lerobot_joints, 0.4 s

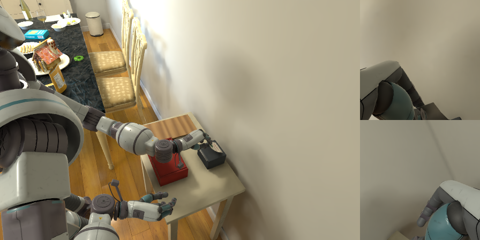R joints -33 55 -27 141 -63 -87 169, 309 -357 173, 90 3 -45, 12 -98 17, 10, tips 22 36 153, 23 80 155, 9 54 93. L joints 44 7 -74 92 -48 -63 89, 663 -259 148, 71 -22 -67, -68 4 -73, 0, tips 21 -50 152, 25 -66 155, 9 -56 78. Torso joints 551. Camera 33 -686 1015, 51 52 -69, 73 -68 3
{"right_j1.pos": -33.2, "right_j2.pos": 55.1, "right_j3.pos": -26.6, "right_j4.pos": 140.7, "right_j5.pos": -62.7, "right_j6.pos": -87.4, "right_j7.pos": 169.3, "right_grip.pos": 9, "right_thumb_x.pos": 21.9, "right_thumb_y.pos": 36.2, "right_thumb_z.pos": 153.1, "right_index_x.pos": 23.3, "right_index_y.pos": 79.6, "right_index_z.pos": 154.9, "right_middle_x.pos": 8.7, "right_middle_y.pos": 54.0, "right_middle_z.pos": 93.3, "left_j1.pos": 44.1, "left_j2.pos": 7.0, "left_j3.pos": -74.1, "left_j4.pos": 91.6, "left_j5.pos": -47.8, "left_j6.pos": -62.6, "left_j7.pos": 89.2, "left_grip.pos": 0, "left_thumb_x.pos": 21.5, "left_thumb_y.pos": -50.1, "left_thumb_z.pos": 152.3, "left_index_x.pos": 24.9, "left_index_y.pos": -66.3, "left_index_z.pos": 154.5, "left_middle_x.pos": 8.9, "left_middle_y.pos": -56.1, "left_middle_z.pos": 78.4, "t1.pos": 551.0}

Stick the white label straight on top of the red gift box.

{"right_j1.pos": -33.1, "right_j2.pos": 55.1, "right_j3.pos": -26.6, "right_j4.pos": 140.7, "right_j5.pos": -62.8, "right_j6.pos": -87.5, "right_j7.pos": 169.3, "right_grip.pos": 8, "right_thumb_x.pos": 21.8, "right_thumb_y.pos": 36.3, "right_thumb_z.pos": 153.1, "right_index_x.pos": 23.3, "right_index_y.pos": 79.6, "right_index_z.pos": 154.9, "right_middle_x.pos": 8.7, "right_middle_y.pos": 54.0, "right_middle_z.pos": 93.3, "left_j1.pos": 46.1, "left_j2.pos": 6.9, "left_j3.pos": -72.2, "left_j4.pos": 94.2, "left_j5.pos": -43.9, "left_j6.pos": -63.4, "left_j7.pos": 85.1, "left_grip.pos": 0, "left_thumb_x.pos": 21.6, "left_thumb_y.pos": -51.9, "left_thumb_z.pos": 151.9, "left_index_x.pos": 25.8, "left_index_y.pos": -61.8, "left_index_z.pos": 153.1, "left_middle_x.pos": 8.9, "left_middle_y.pos": -55.7, "left_middle_z.pos": 81.5, "t1.pos": 550.9}
